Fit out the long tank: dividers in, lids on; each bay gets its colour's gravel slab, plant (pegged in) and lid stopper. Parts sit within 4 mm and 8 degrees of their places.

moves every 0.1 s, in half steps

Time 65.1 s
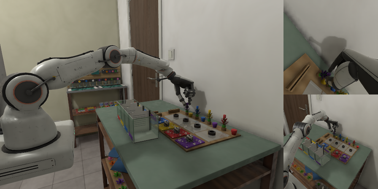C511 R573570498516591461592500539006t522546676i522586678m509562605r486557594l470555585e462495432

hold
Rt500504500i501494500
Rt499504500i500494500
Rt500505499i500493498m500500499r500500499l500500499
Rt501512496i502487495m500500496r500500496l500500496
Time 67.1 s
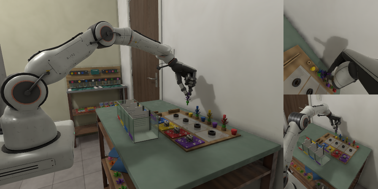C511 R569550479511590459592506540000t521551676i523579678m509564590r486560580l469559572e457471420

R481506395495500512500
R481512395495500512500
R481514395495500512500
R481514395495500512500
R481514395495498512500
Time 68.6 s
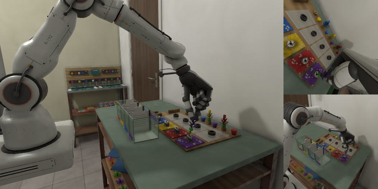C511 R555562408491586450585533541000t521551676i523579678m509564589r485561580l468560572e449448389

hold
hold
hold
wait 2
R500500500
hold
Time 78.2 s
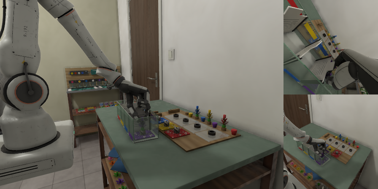C511 R498569427518590460594497535006t521547676i522585679m509564590r485561580l468560573e412434383

Rm500499506r501498505l500498505
Rm500499509r501498509l501498507
Rm499501505r500499506l501500504
Rm499502505r499500505l501500502
R499494499m500500503r499500503l501500502
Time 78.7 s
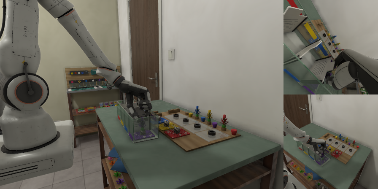C511 R498569427518590459594497535007t521547676i522587679m509564601r486558590l469557581e412434383

R499468499m500500503r500500503
R503438500
R512418505m500499502r500499502l500499501
R525416511501500501500l500499501
R553446528m500499502
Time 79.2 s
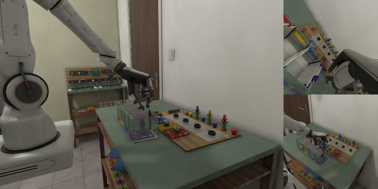C511 R502551430518590461593496535006t521547676i522587679m509562605r486557594l469556584e405433375

R578484542503500503500l501499501
R591508551l501500501
R594510554501498501500
R591510551503498500500
R589510550506498500500
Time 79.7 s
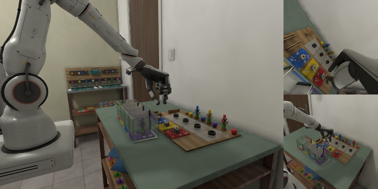C511 R523553442515591461593499536006t521547676i522587679m509562606r486557594l470556585e421437390

R589510550506498500500
R589508550
R591508551504498498500
R592510550506498500500
R591510548
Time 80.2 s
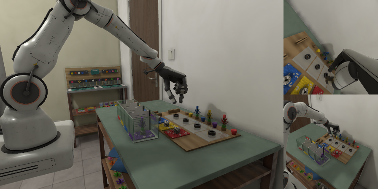C511 R550556457513592464593501536006t521547676i522587679m509562606r486557594l470556585e439447403

R591510551504498498500
R589510550504498498500
R591510548504498498500
R588510549506498500500
R582510546
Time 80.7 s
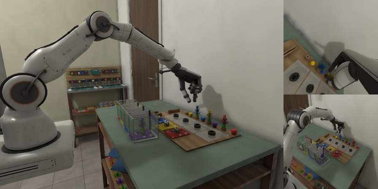C511 R574558472511594467593502538006t521547676i522587679m509562606r486557594l470556585e457466414

R566516534504498498500
R542522522
R520516510
hold
hold
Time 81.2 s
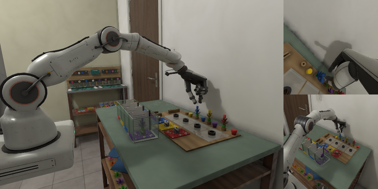C511 R582562476512594468592501538006t521547676i522587679m509562606r486557594l470556585e465478418

hold
R500516497501500499500
R500532497
R498540496
R499532499
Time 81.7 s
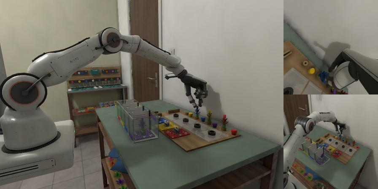C511 R582569476512594468592501538006t521547676i522587679m509562606r486557594l470556585e465480419

R497518497
R499504499
hold
hold
Rt500502500i500496499
Rt500504500i500494499
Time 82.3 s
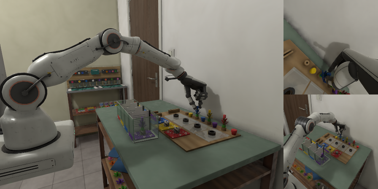C511 R582570476513594468592500538004t521548676i522585678m509562606r486557594l470556585e465480419

Ri500494500
Rt500504500
Rt500502499i500498499
Rt501508497i502492496m500500497r500500497l500500498
Rt502515495i503485494m500499495r500500496l501500496
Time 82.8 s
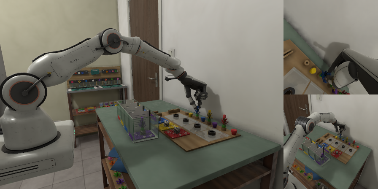C511 R582570476513594468592500538000t522551676i523581677m509562604r486557593l470556583e465480419

Rt502517494i503484494r500500496l501501496
Rm500500495r500500496l501501496
Rm500500495r500500496l501501496
Rt501515495r500501496
Ri502484494m500500496r500501496l500501497
